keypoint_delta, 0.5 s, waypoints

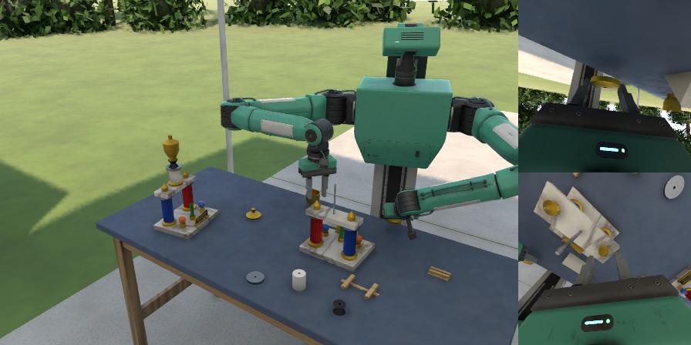R 166 659 1267, 0 100 -1, -97 -1 -25, 39. L 463 817 1375, 5 67 74, -100 0 7, 53. Base. Camera 869, -1 42 91, 100 3 0

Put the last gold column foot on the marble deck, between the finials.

R474481427517500519483500481 L466397493481500490462500512 B500500500
